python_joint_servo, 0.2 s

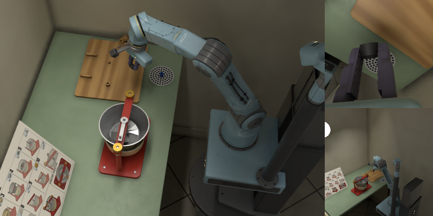R joints -32 26 -64 103 17 75 62, 526 -96 188, 18 11 -98, 77 -63 8, 20. Torso joints 400. Base. Camera 324 932 1473, 4 -55 -84, -99 -13 4
arm.servo_j([-0.550, 0.450, -1.109, 1.795, 0.292, 1.307, 1.090])
arm.gripper.move(0.020)
torso.move(0.400)
base.move(0.000, 0.000, 0.000)

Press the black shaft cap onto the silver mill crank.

arm.servo_j([-0.634, 0.425, -1.073, 1.667, -0.007, 1.496, 1.012])
arm.gripper.move(0.000)
